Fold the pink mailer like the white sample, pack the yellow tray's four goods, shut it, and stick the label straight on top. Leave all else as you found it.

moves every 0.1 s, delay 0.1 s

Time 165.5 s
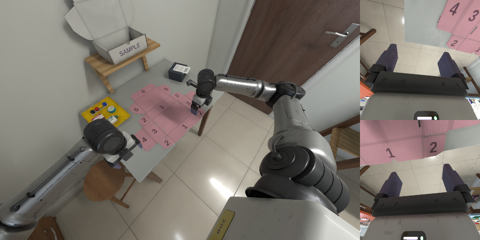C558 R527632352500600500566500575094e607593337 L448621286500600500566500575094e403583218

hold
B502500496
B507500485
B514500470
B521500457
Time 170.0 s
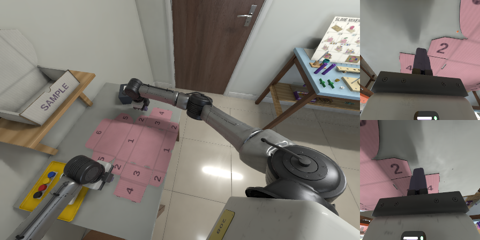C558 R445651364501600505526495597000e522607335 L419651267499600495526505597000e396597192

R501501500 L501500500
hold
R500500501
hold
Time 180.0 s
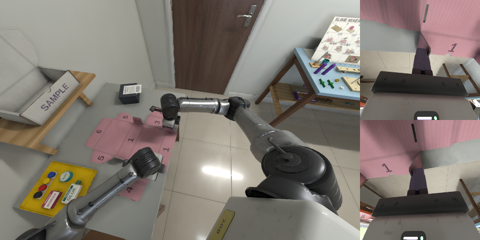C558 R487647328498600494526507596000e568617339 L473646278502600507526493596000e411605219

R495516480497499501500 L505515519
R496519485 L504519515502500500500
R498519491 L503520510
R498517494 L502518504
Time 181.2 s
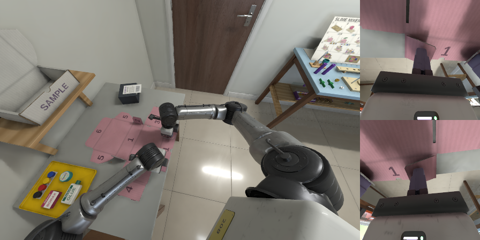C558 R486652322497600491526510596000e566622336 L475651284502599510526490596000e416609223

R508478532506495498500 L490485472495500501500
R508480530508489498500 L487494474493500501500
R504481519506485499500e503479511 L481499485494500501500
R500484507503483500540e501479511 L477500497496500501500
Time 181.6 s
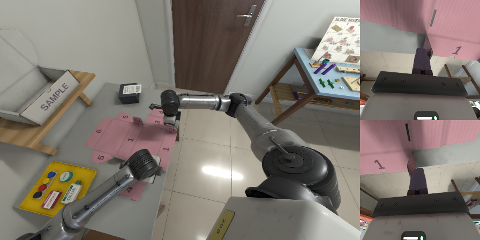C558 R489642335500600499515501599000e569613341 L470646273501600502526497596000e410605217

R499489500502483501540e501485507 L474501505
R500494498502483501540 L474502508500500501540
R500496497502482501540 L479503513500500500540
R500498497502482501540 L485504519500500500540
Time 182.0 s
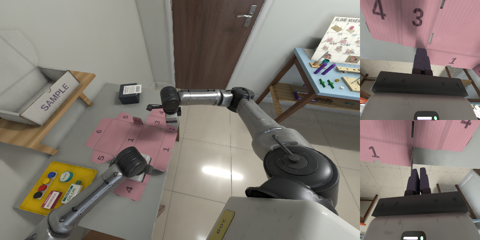C558 R489638335498600502489497599010e569607344 L459647275500600500526500596000e406603213

R500498498502483502540 L491504525500500500540
R500498498502483502540 L496504527500500500540
R500498498502483501540 L499505527500500500540
R500499497502483501540 L500505527501500500540
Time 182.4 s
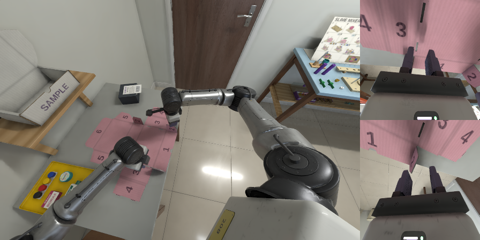C558 R489637334495600505463494593046e570605345 L455649286500600500526500596034e409602217

R500499497502483501540 L499504527501500500540
R500499498502482501534 L499504527500500501540
R500499498502482501500 L499505527500500501538e513495520
R500499498502483502500 L499506526
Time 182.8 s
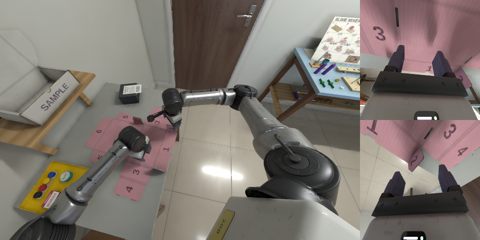C558 R489637333492600506440490579082e571604345 L455651297500600500526500596070e414602225

R499499497501483502500 L499512520
R500499497502483501500 L500518513
R500499497502483501500 L500518506
R500499497502482501500 L500514502
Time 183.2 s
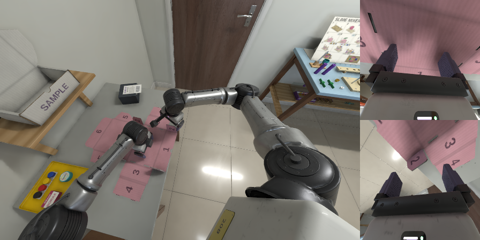C558 R489636332488599506422487561094e573603346 L455656305500600500526500596094e420603232

R500499497502482502500 L500512500
R500499497502483502500 L500511500
R500500497502483501500 L500511499
R500500497502484501500
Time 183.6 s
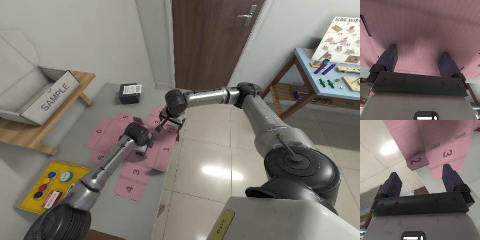C558 R489636330484599506409483537094e575601346 L455659306500600500526500596093e421605232

R501499499501490501500
R501499500
hold
hold
hold
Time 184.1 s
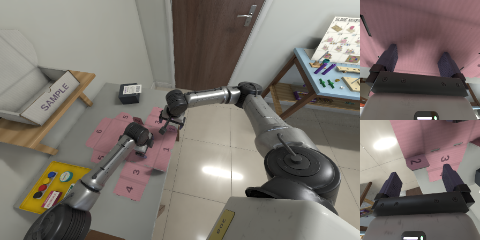C558 R488636330483598505405482526094e575601346 L455659306500600500526500596093e421605232

hold
R501499499
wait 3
R500518502
R499536504
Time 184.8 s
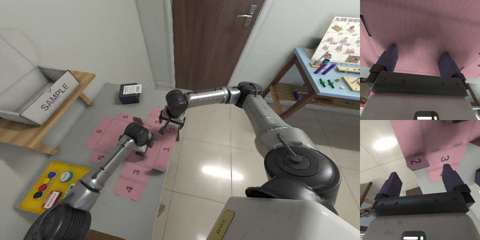C558 R488635330483598505405482526094e575601346 L455659306500600500526500596093e421605232

R499544503499500499500
R499540503
R500525502
R500507501
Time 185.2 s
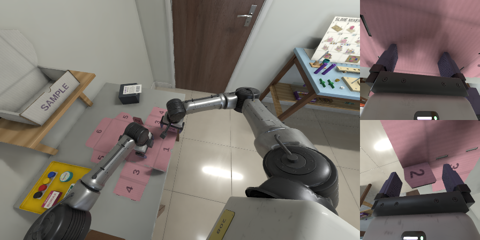C558 R488652331484599504405483526094e576607343 L455659306500600500526500596093e421605232

R495493502
R490485503
R490483502
R492483502501500501500
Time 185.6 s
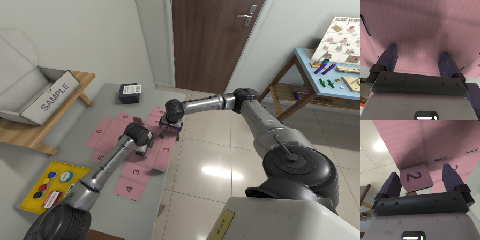C558 R485651332483599504405483526094e574607344 L455659306500600500526500596093e421605232

R490482503501500502500
R485480504501500503500
R480481505501500504500 L500511499
R476484505501500504500
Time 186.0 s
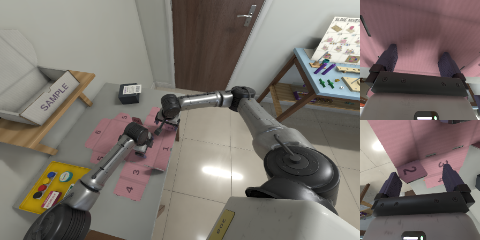C558 R481643333482598505405481526094e569605345 L455659306500600500526500597094e421604232

R474489506501500504500
R472493506501500504500
R473499506501500504500
R474504506501500504500
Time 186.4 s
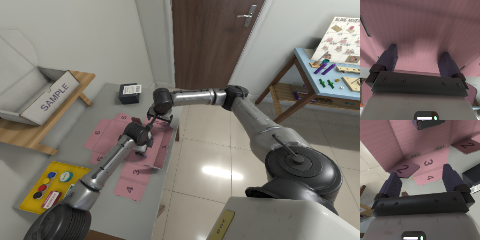C558 R471638336478597506406477525094e561605346 L455659306500600500526500597094e421605232

R478508505
R482511504501500503500
R487512503501500503500
R493513501501500503500
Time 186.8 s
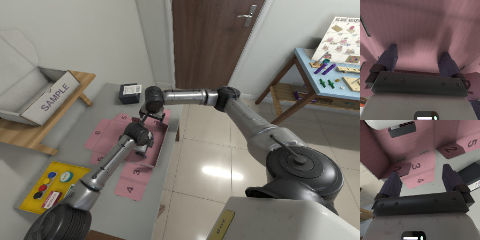C558 R461638339475597507407474525093e553606345 L455659306500600500526500597094e421605232

R498511500
hold
hold
hold
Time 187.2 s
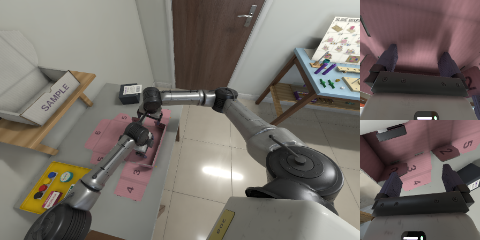C558 R458639340473596507407472525093e551607344 L455659306500600500526500597094e421605232

R504511498
R504513498
R504513498
R504510498500499499500
R503498498498499494500
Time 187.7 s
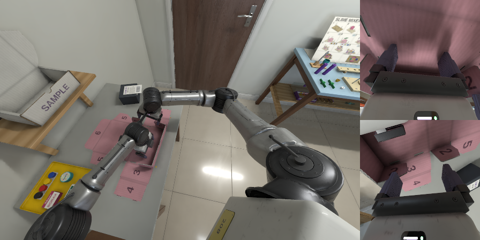C558 R458639340473596507407472525092e551607344 L455659306500600500526500597094e422605232

R499486499497500489500
R487484503497500487500
R477491506497500486500
R472498507496500486500
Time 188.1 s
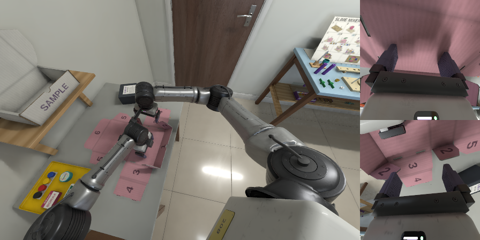C558 R456635340488599503404487526094e542603344 L455659306500600500526500597094e421604232

R470501507496500486500
R470502507497500485500
R472502507497500486500
R483501504498500492500
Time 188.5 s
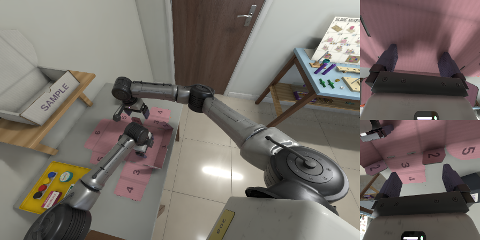C558 R443634344510599497404510526094e519597338 L455659306500600500526500597094e421605232

hold
hold
hold
hold
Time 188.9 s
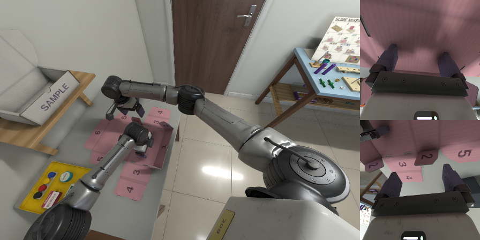C558 R438634345517598495405518526094e511595334 L455659306500600500526500597094e421605232

hold
hold
R501502499
hold
hold
R501501499
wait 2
R500519499500499499500
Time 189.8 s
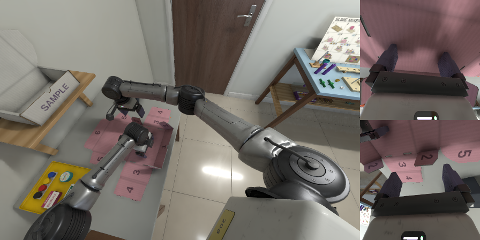C558 R438635345517598495405517526094e511595334 L455659306500600500526500597094e421605232

R498538498500498499500
R498547497500498500500
R498542497500498501500
R499526498
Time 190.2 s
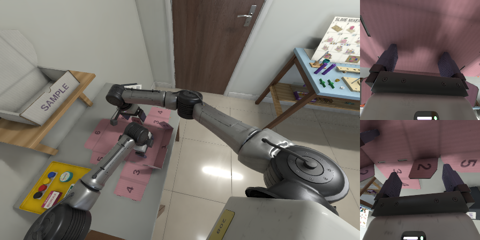C558 R437648344517598496405518524094e510600331 L455659306500600500526500597094e421605232

R501508499
R506494499
R511486497
R512483497500500499500e511493511
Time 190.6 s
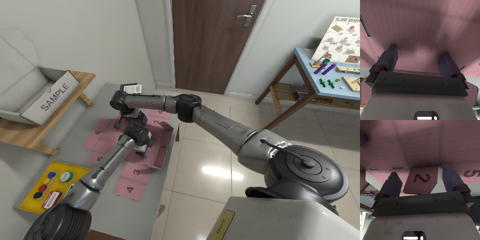C558 R438653344517598496404517523094e510603330 L455659306500600500526500597094e421605232

R510483497500500498500
R511484497499500497500
R515485496499500497500
R518486496499500497500e512492511
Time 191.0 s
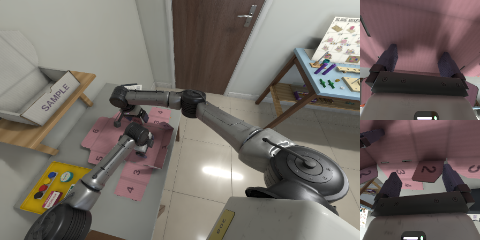C558 R442646343518598496404519523094e515600334 L455659306500600500526500597094e422605232

R520488495499500496500e513487513
R521490495499500496500e515486513
R523492494499500496500e516487512
R526496493499500496500e519488512
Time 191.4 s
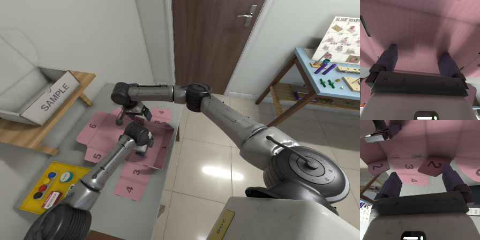C558 R449639341521598496405522522094e521595339 L455659306500600500526500596094e421605232

R529499493499500496500e521490512
R530504493498500496500e523489512
R530508493498500496500e521491510
R530513493499501495500e520499507
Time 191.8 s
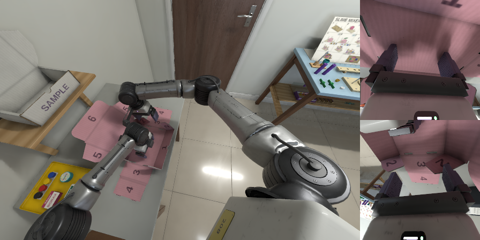C558 R459637339524597495406525522094e529590345 L455659306500600500526500596094e421605232

R527517493499501496500e517506504
R519516494500500501500e519506504
R508513496501500506500
R498507499501501508500
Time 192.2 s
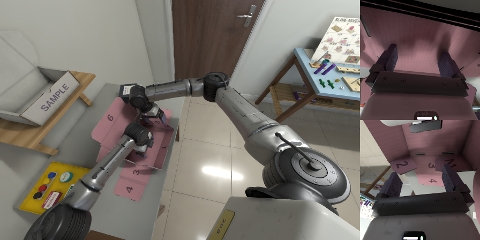C558 R468640337523597495405524522093e538590348 L455659306500600500526500596094e421605232

R492503501501500509500
R490503501501500508500
R490503501502500507500
R490503500502500507500
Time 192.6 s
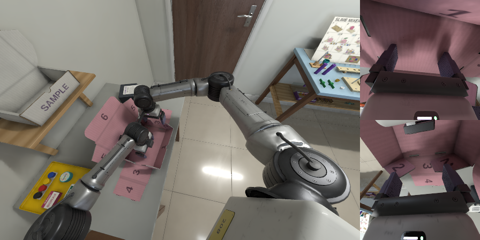C558 R465640338509600498403510523094e542590348 L455659306500600500526500596094e421605232

R491504500501500507468
R495507500
R499511500
R501511499
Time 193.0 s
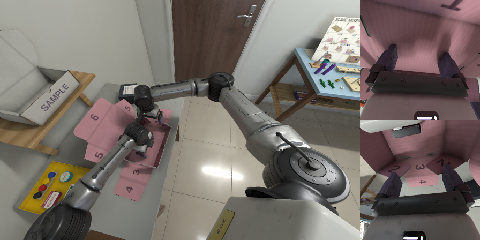C558 R461640338500600500403500523094e543591348 L455659306500600500526500596094e421605232

R503511498500500499466
hold
hold
R501506498
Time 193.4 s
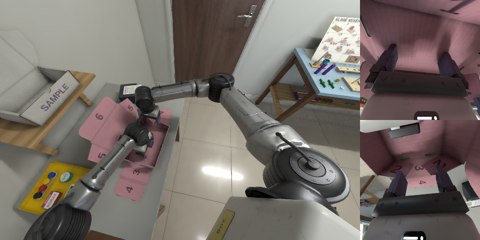C558 R462641338499600501403499523063e543591348 L455659306500600500526500596094e421605232

hold
R500506498499500499472
R501511499
R501515499500500499474
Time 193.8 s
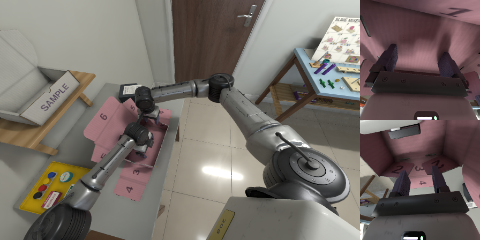C558 R462642338499600500403499523047e543592348 L455659306500600500526500596094e421605232

R501514499
hold
hold
R500507499500500499497
